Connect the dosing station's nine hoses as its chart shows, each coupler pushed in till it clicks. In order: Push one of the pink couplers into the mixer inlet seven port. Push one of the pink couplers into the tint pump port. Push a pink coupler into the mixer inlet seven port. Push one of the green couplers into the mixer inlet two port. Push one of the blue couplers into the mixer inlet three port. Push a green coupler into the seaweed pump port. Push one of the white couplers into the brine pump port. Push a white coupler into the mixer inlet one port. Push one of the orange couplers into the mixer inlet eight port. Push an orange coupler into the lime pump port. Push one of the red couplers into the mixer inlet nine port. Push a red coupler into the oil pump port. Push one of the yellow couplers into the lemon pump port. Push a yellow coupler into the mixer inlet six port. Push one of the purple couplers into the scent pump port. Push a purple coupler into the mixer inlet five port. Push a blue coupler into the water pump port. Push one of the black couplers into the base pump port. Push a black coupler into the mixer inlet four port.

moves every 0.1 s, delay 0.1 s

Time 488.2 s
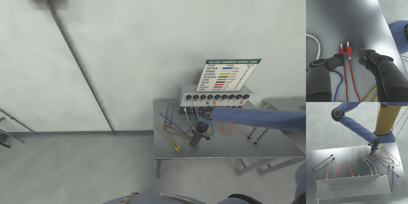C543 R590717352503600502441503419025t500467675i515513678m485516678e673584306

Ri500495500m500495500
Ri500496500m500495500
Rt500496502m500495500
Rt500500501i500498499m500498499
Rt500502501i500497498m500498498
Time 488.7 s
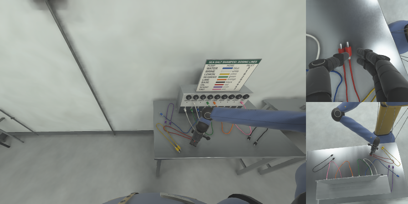C543 R590717352503600501441503419019t500466675i515507678m485508678e673584306

hold
Ri500499499
hold
hold
hold
hold
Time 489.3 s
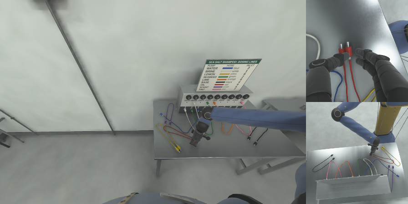C543 R590717352503600501441503419016t500467674i515505676m485507676e673584306

hold
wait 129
R499504496
R499500496
R499494496
R499488496i500499500e503492498
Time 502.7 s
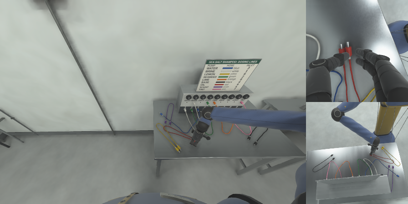C543 R590716352502600501441502419016t500467675i515505676m485507676e673584306

R499485498t500503500i500498500m500499500
R499486499t500503500i500497500m500498500
R499492499t500501501i500502502m500501502
R499497499t500502501m500500502
Rt500503501i500503501
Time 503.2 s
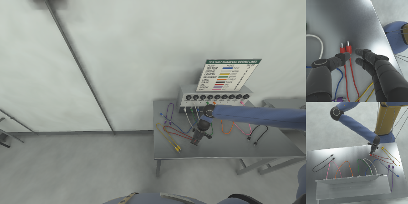C543 R590711351502600499441500419012t500470676i515503677m485506677e674581305

Rt500504500
Rt500504500
Rt500505500
hold
Rt500504500
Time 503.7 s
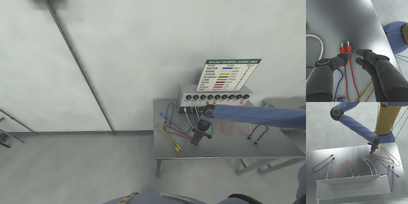C543 R590711351502600499441500419008t500476676i515506678m485506678e674581305

Rt500504500
Rt500504500
Rt500504500
R499498499t500504500
R498493500503500502500t500504500
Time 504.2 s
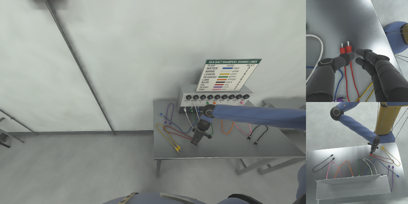C543 R590711351502600499441500419001t500482676i515506678m485506678e674581305

R496488501506500505500t500504500
R492489505509500509500t500504500
R488493509511500512500t500504500
R486495511512500513500t500504500
R484496513513500513500t500504500
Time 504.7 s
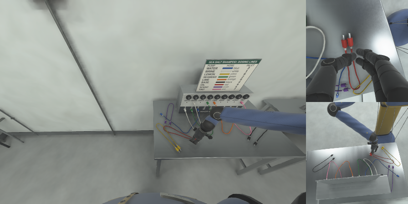C543 R585707356486598515441504420000t500488676i515506678m485506678e682579292

R483498514513500514500t500504499i500497499m500496499
R484499513513500514500t500510495i500491496m500491496
R485498514513500514500t500519490i500484492m500484492
R484498514513500514500t500521488i500484491m500484491
R484499514514500514500t500514492i500489494m500489494
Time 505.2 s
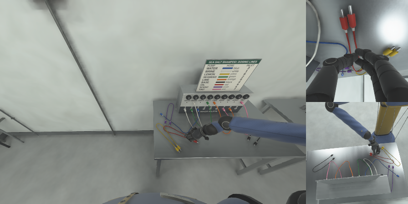C543 R576706364464586536439508421000t500494674i515503676m485503676e686581279

R483500514514500514500t500507496i500494497m500494497
R482501516514500514500t500501499i500499500m500499499e500511492
R481502518514500513500t500497501i500503501m500503501
R478505519512500511500
R477507520510500510500
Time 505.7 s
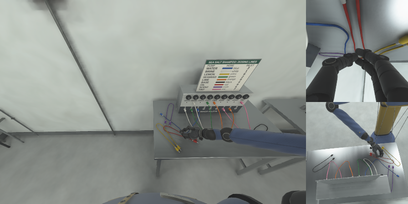C543 R566707375447566553437512423000t500491675i515505677m485505677e685589277

R481505516507500507500
R488504509504501504500
R494502504
Rt500508496i500493497m500493497
Rt500517491i500486493m500486493
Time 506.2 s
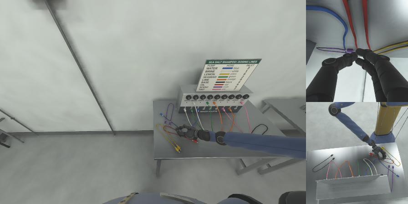C543 R560709380443559557436512424000t500491675i515506677m485505677e682595280

Rt500521489i500483492m500483492
Rt500514493i500489495m500489495
R498502499t500507497i500494498m500494498
R498507499t500501499i500499499m500499499
R499511499t500496501i500503501m500503501
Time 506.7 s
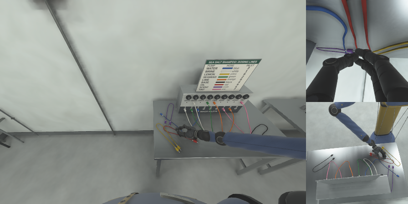C543 R560711380443559557436512424000t500493674i515503677m485503677e682596281

R500512499
R499510499
R498507499
R499503499t500503499i500498499m500498499
Rt500513494i500490495m500490495
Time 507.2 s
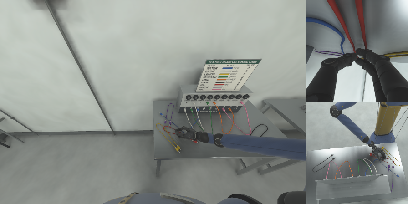C543 R560716380443559557436512424000t500490675i515506677m485506677e680599282

Rt500521489i500483492m500483492
Rt500517491i500486493m500486493
Rt500510495i500492496m500492496
R498499497t500504498i500497499m500497499
R496499493t500498501i500501501m500501501
R495499489t500496501i500503501m500503501
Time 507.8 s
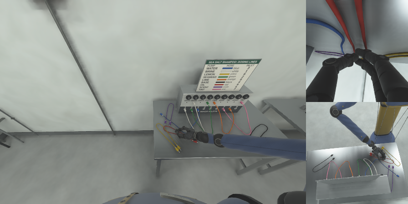C543 R560716380443559558436512424000t500494674i515503676m485503676e680599282

R494499486
R493500485t500506497i500494497m500493497
R493500484t500516492i500485494m500485494
R494500486t500522488i500481491m500481490
R494499490m500483491
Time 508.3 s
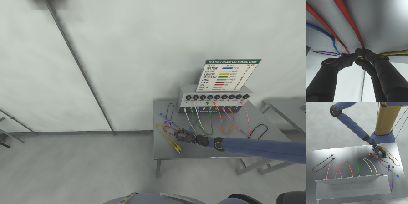C543 R557717373443559558436513424000t500492674i515503676m485503676e681600279

R496499494
Rt500520489m500484492
Ri500484492m500483492
hold
R499498499t500520489m500483491
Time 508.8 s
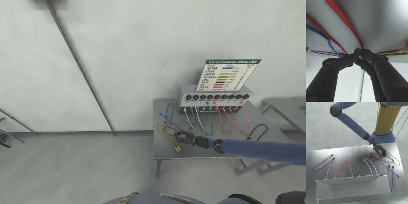C543 R556717370443559558436512424000t500494674i515501676m485501676e681600279

R500492498
R501485497
R507477491
R513471485
R519467480
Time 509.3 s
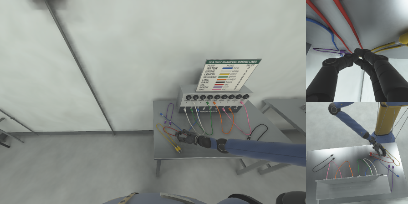C543 R559708367443559558436513424000t500494674i515501676m485501677e685594273

R521467478t500519490i500486492m500486492
R518472481t500513494i500491495m500491495
R513480486t500507496i500496497m500496497
R507489492t500501499i500500499m500500499
Rt500496501i500504501m500504501
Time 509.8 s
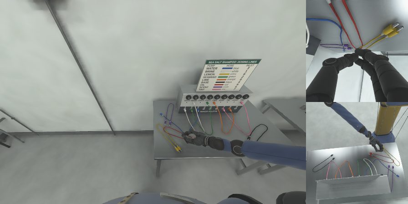C543 R568696359443559558436513424000t500493674i515503676m485503677e691581262

hold
hold
hold
Rt500508497i500494498m500494497
R499498498t500517492i500486494m500486494
R500498498t500522488i500482491m500482491
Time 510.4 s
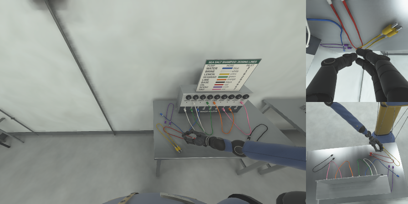C543 R568696358443559558436512424000t500491675i515505677m485505677e691581261

Rt500516492i500487494m500487494
Rt500509495i500492496m500493496
Rt500503498i500497499m500497499
R499499499t500498501i500502501m500502501
R499499499499499498500t500496501i500504501m500504501
R500498499496498495500t500491501i500511501m500511501
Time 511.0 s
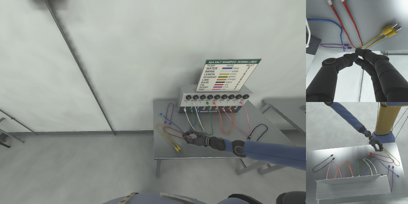C543 R568696358443559557436512424000t500492674i515504677m485504677e691581261

R503497500493498492500t500484502i500518502m500518502
R508498499490497489500t500483501i500519501m500519501
R511499500488496487500t500489501
R512500500487496486500i500506500m500506500
R513500500487496485500
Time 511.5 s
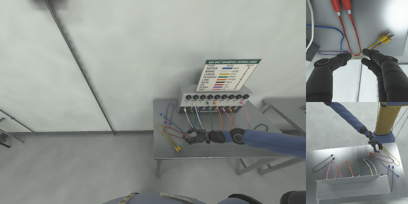C543 R573697358454578542443510418029t500473676i515525678m485525678e691577266

R513500500487496485500e492496530
R512500500487496484500
R512500500488496484500t500501501i500499500m500499500
R512501500488496484500
R512502500488496484500t500501500
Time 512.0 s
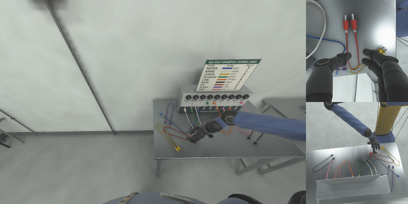C543 R580698357472593522451506413029t500473677i515525678m485525678e687577279

R511503500488497483500
R510507500488497483500
R507511500490497485500
R503514500493497488500
R500512499496498492500
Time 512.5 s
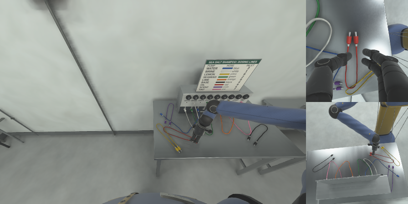C543 R587703356497600503457501410028t500474677i515525678m485525678e677580300

R499506499
R499501498499500498500
hold
hold
R498505499500501500500t500501499i500498499m500498499
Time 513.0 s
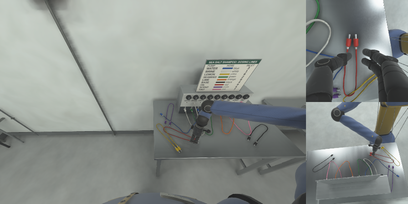C543 R587706356502600500458500409028t500474677i515525678m485525678e673582307

R498512498t500505499i500496499m500496499
R499518496500502500500t500502500i500498500m500498500e498507500
R499521495t500505499i500496499m500496499e498507500
R498519496500501500500t500499501i500501501m500500501
R498516497500501500500i500501500m500501500
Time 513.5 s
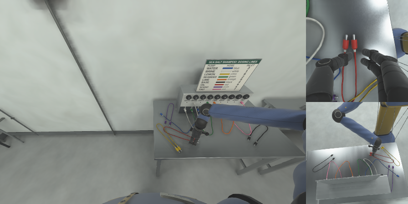C543 R587714355502600499456500410020t500478676i515521677m485521678e671585308

R499511498501501500500
R499507498t500503500i500496500m500496500
R499502497t500505500
R498500496
Rt500505500i500495500m500496500
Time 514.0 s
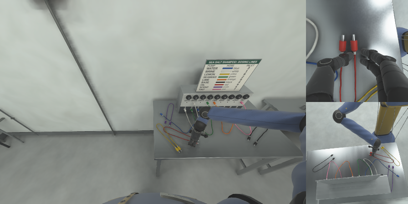C543 R587719354501600500455501411015t500481677i515519678m485518678e671588308

R500500497t500505500i500495500m500496500
R506500494t500505500i500495500m500496500
R513500490t500505500i500495500m500496500
R521499486500499500500t500499500i500499500m500496500
R526499483499498500500i500501500m500496500
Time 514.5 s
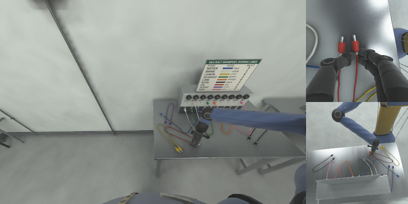C543 R591719352501600500455501411004t500486677i515513678m485514678e673587304

R529499483499498500500m500495500
R530499484500497500500m500495500
R530499484500496500500m500495500
R530499485500496499500m500495500
R532499487500495499500m500495500e514487474
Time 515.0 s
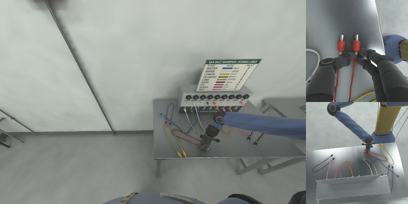C543 R606719343501600500461500408005t500483677i515515678m485507678e682583290

R533499488500494500500t500505498i500495498m500497498e514486472
R535499488500493500500t500516493i500487495m500490495e513487471
R536499488500492500500t500525488i500480492m500484491e512486472
R536499490500491500500t500524488i500482492m500483491e511488472
R537499491500490500500t500520490i500488494m500485492e510489472
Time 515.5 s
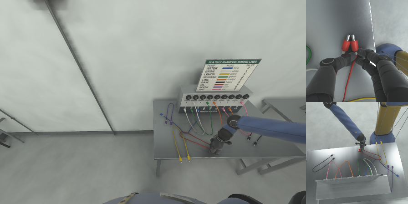C543 R625719337501600500473500404000t500486676i515508676m485505677e689575275

R539499492500490500500t500516493i500492497m500488494
R540498495500490500500t500519491i500491496m500486493
R539499497500489499500t500521490i500489495m500483492
R538499499500489499500t500523488i500486494m500482491
R537499501500489500500t500524487i500485493m500481490
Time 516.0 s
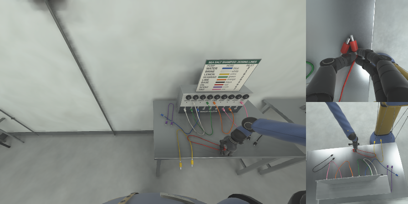C543 R649719335502600500495500400000t500486676i515507676m485505677e693569260

R534499503500490500500
R527499503500492500500
R518499502500494500500t500522489i500488494m500482491
R509499501t500523488i500487494
R502499500501499499500t500524487i500486493m500481490
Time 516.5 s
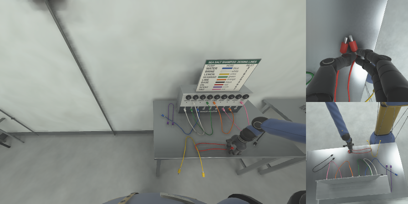C543 R662719336501600500508500400000t500487675i515507676m485505677e694567257

R499499499
hold
Rt500521490i500488495m500483492
Rt500518492i500491496m500486494
Rt500520490i500489495m500484492
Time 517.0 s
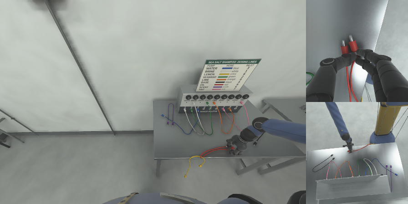C543 R662719336502600501509501400000t500487675i515507676m485505677e694567256

Rt500523489i500487494m500482491
Rt500524487i500486493m500480490
hold
hold
hold
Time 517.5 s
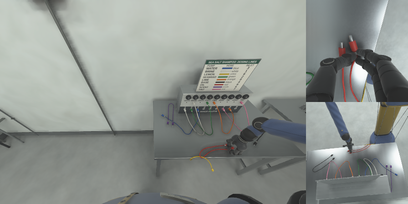C543 R662719336502600501509501400000t500487675i515507676m485505677e694567256

hold
hold
hold
hold
hold
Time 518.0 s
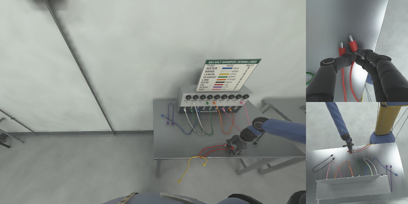C543 R662719336502600501509501400000t500487675i515507676m485506677e694567256

hold
hold
hold
hold
hold
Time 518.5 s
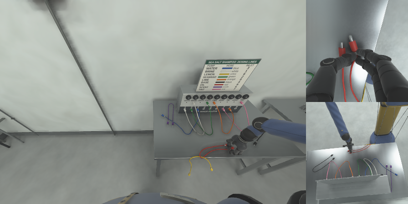C543 R662719336502600501509501400000t500487675i515507676m485505677e694567256

hold
hold
hold
hold
hold
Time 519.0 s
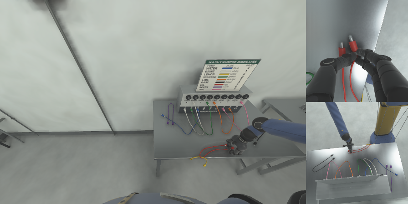C543 R662719336502600501509501400000t500487675i515507676m485505677e694567256

hold
hold
hold
hold
hold
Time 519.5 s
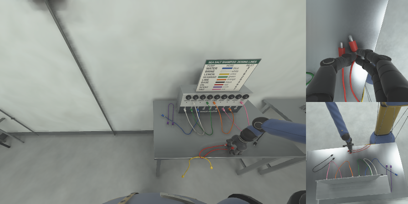C543 R662719336502600501509501400000t500487675i515507676m485505677e694567256

hold
hold
hold
hold
hold
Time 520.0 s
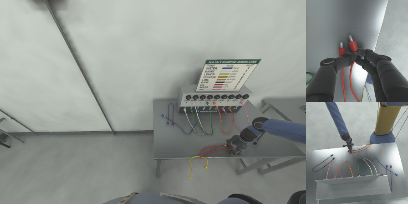C543 R662719336502600501509501400000t500487675i515507676m485505677e694567256

hold
hold
hold
hold
hold
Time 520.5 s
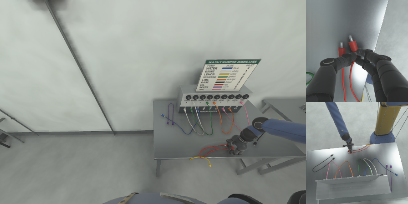C543 R662719336502600501509501400000t500487675i515507676m485505677e694567256

hold
hold
hold
hold
hold
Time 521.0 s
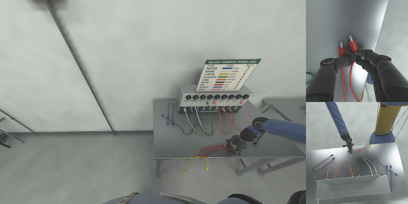C543 R662719336502600501509501400000t500487675i515507676m485505677e694567256

hold
hold
hold
hold
hold
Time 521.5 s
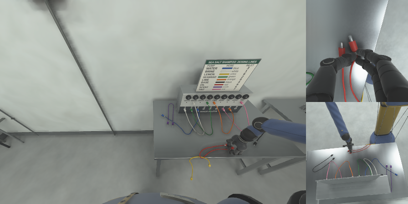C543 R662719336502600501509501400000t500487675i515507676m485505677e694567256

hold
hold
hold
hold
hold
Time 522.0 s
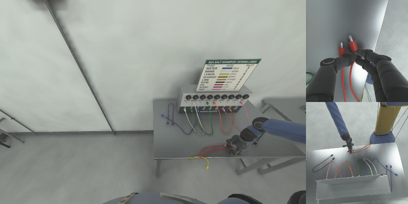C543 R662719336502600501509501400000t500487675i515507676m485505677e694567256

hold
hold
hold
hold
hold
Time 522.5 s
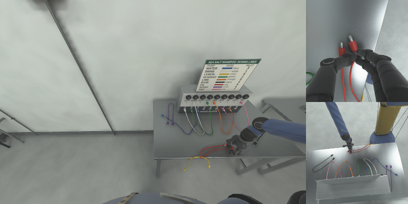C543 R662719336502600501509501400000t500487675i515507676m485505677e694567256

hold
hold
hold
hold
hold
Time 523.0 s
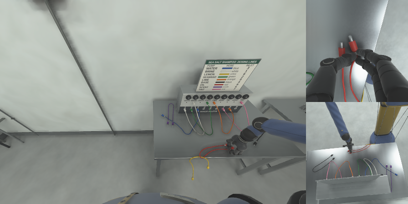C543 R662719336502600501509501400000t500487675i515507676m485505677e694567256

hold
hold
hold
hold
hold
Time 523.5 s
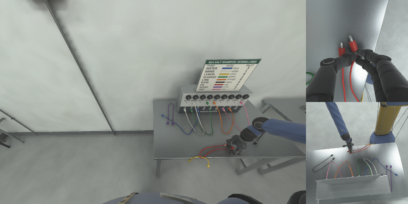C543 R662719336502600501509501400000t500487675i515507676m485505677e694567256

hold
hold
hold
hold
hold
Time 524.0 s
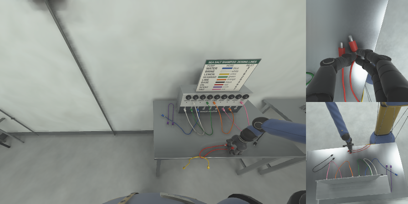C543 R662719336502600501509501400000t500487675i515507676m485506677e694567256

hold
hold
hold
hold
hold
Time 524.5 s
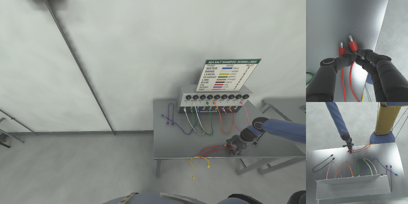C543 R662719336502600501509501400000t500487675i515507676m485506677e694567256

hold
hold
hold
hold
hold
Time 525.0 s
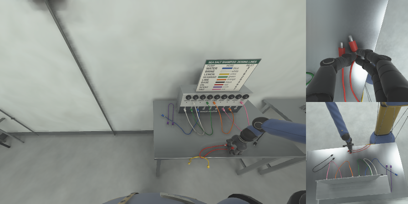C543 R662719336502600501509501400000t500487675i515507676m485506677e694567256

hold
hold
hold
hold
hold
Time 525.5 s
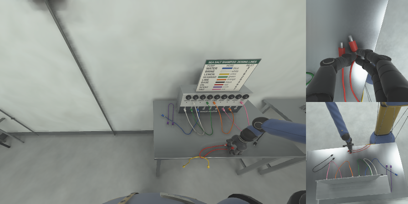C543 R662719336502600501509501400000t500487675i515507676m485506677e694567256

hold
hold
hold
hold
hold
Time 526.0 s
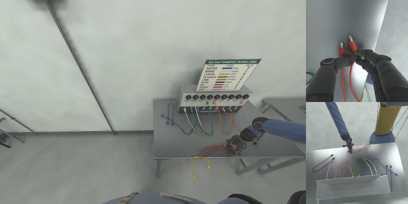C543 R662719336502600501509501400000t500487675i515507676m485506677e694567256

hold
hold
hold
hold
hold
